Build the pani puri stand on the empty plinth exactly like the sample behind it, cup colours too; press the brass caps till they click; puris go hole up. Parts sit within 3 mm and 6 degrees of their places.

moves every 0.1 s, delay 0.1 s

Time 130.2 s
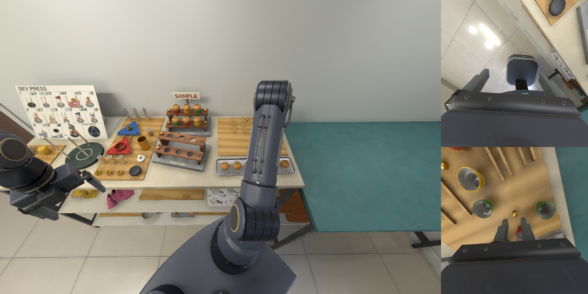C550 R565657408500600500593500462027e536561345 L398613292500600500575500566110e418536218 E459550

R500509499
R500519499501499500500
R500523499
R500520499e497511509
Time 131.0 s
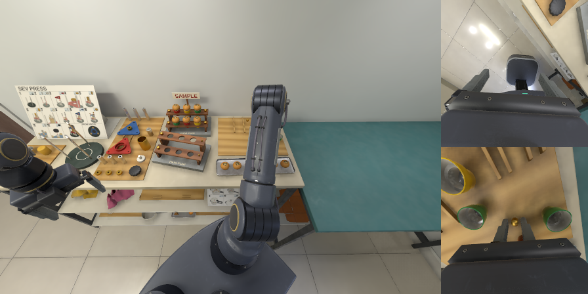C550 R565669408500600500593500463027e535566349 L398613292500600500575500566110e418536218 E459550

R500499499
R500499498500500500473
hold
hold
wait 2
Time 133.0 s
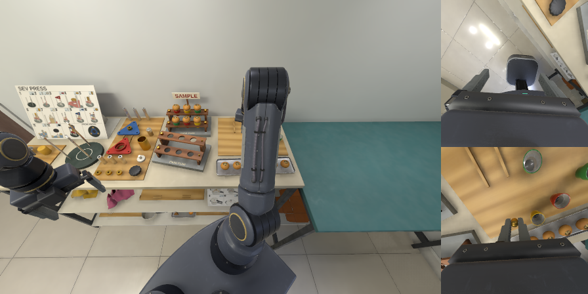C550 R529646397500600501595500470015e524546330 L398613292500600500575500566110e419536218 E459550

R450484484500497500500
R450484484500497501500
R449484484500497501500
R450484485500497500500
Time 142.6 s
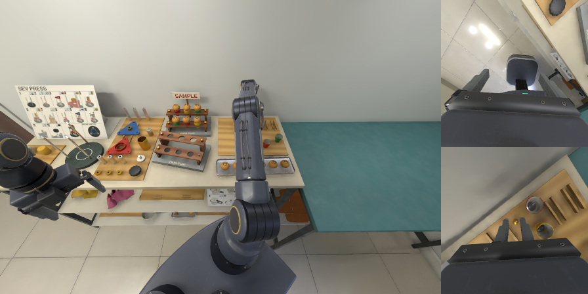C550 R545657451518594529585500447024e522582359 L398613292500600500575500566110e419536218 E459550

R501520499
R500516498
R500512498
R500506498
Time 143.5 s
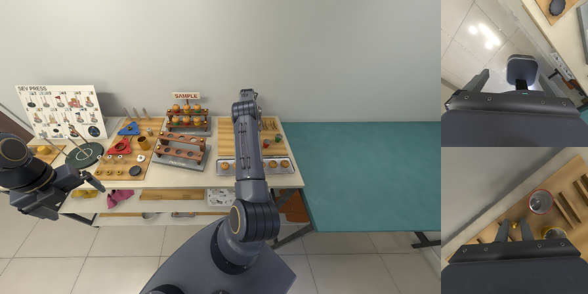C550 R545668451518594529585500447024e522587361 L398613291500600500575500566110e419536218 E459550

hold
hold
hold
hold
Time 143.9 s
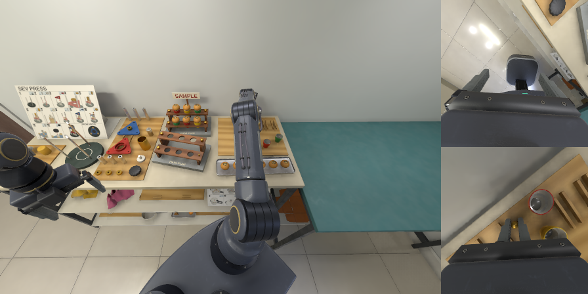C550 R545668451518594529585499447015e522587361 L398613291500600500575500566110e419536218 E459550

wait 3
R498486495
R496474490
R489471476500499500500e488462483
R483476463500498500500e484454475
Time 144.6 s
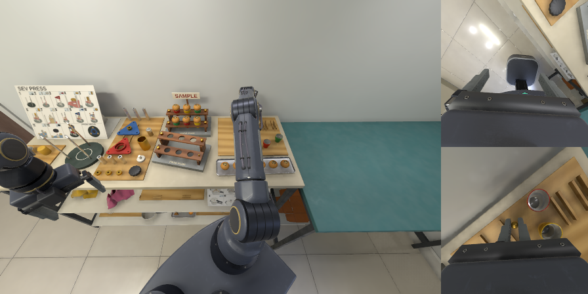C550 R544663449518594529585500447015e521582359 L398613291500600500575500566110e419536218 E459550

R479480455500498500500e484453470
R478486453500498500500
R478490454500498500500
R478490452499498500500
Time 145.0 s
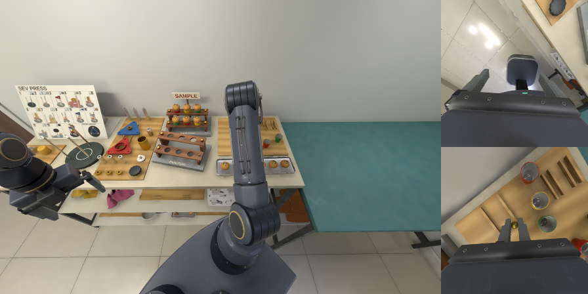C550 R536655432517594530587500450015e515562346 L398613292500600500575500566110e419536218 E459550

R478490452499498500500
R477490452499498500500
R476490454499498500500
R473490456500498500500
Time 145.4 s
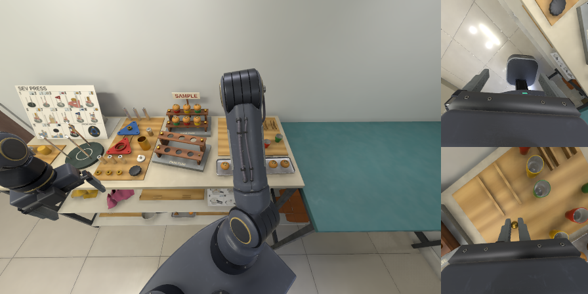C550 R526651412516594530588500453015e512548332 L398613292500600500575500566110e419536218 E459550

R469490458500498500500
R466489460500498499500
R464489464499498499500
R461490467499498500500
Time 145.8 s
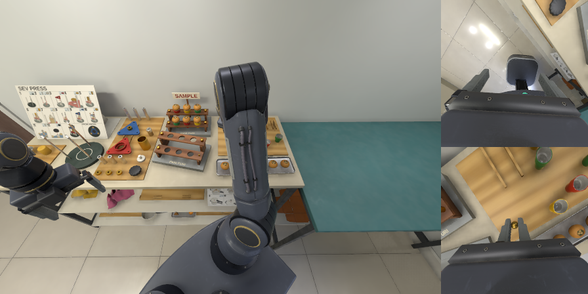C550 R513647394515594531590500456015e509540317 L398613292500600500575500566110e419536218 E459550

R458490470500498500500
R457491472500498500500
R455491474500498500500
R455492475500498500500
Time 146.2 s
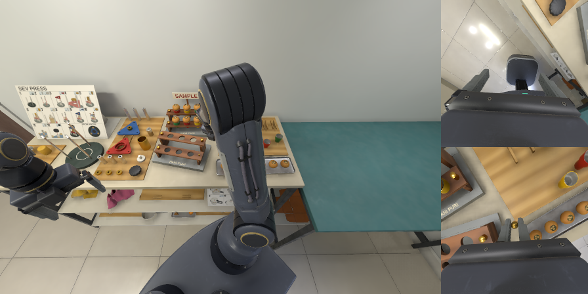C550 R495643380515594531591500459015e503536305 L398613292500600500575500566110e419536218 E459550

R459496477500498500500
R464502480500497501500
R476508486
R488511492
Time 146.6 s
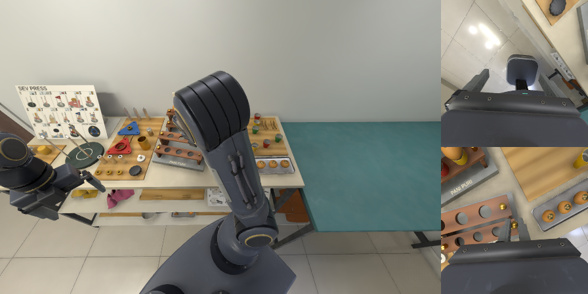C550 R477642371513594532592500462015e496537298 L398613292500600500575500566110e419536218 E459550

R496508496
hold
hold
hold
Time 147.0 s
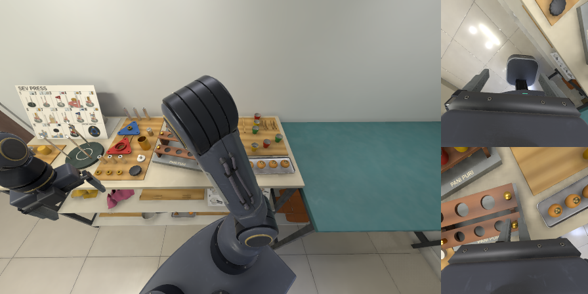C550 R473645368513594532593500462015e493538297 L398613292500600500575500566110e419536218 E459550

hold
hold
R501500500
hold
R501499500
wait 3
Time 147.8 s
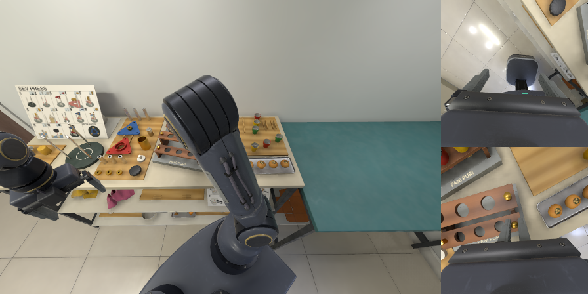C550 R473645369513594532593500462015e493538298 L398613292500600500575500566110e419536218 E459550

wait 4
R501508498
R501516498499499500500
R502517498
R501514498
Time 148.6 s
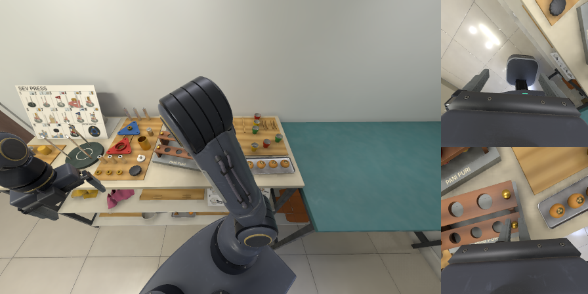C550 R473649368513594531593500463015e491539299 L398613292500600500575500566110e419536218 E459550

R501512498
R501509499
R501505499
hold
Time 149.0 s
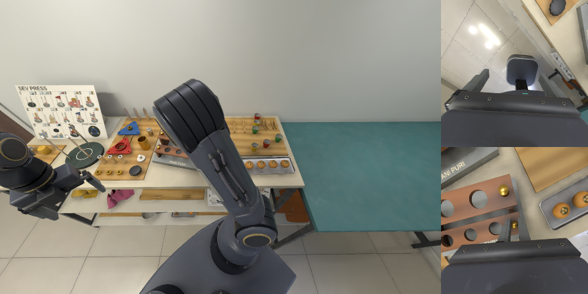C550 R474654368513594531593500463015e488541301 L398613292500600500575500566110e419536218 E459550

hold
R501501499500500499510
R501501499500500499509
hold
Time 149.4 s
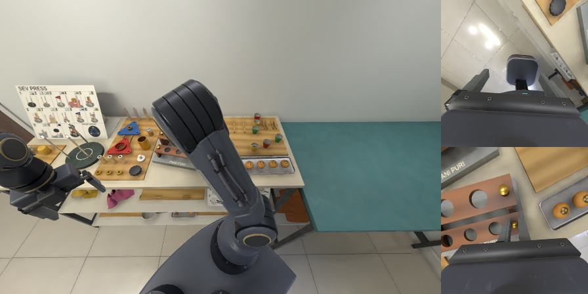C550 R474654368513594532593499463015e487541301 L398613292500600500575500566110e419536218 E459550

hold
hold
hold
hold
hold
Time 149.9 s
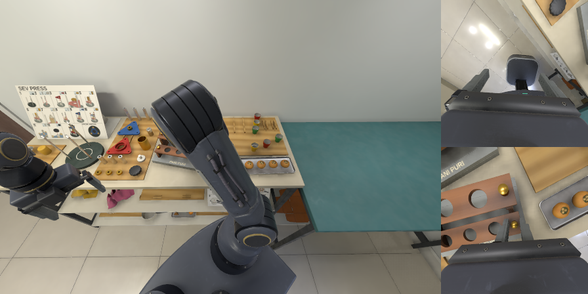C550 R474655368513594531593499463024e487542301 L398613292500600500575500566110e419536218 E459550

R500498500499500501500
R500497499494500503500
R500495498489500505500
R501494498486500506500
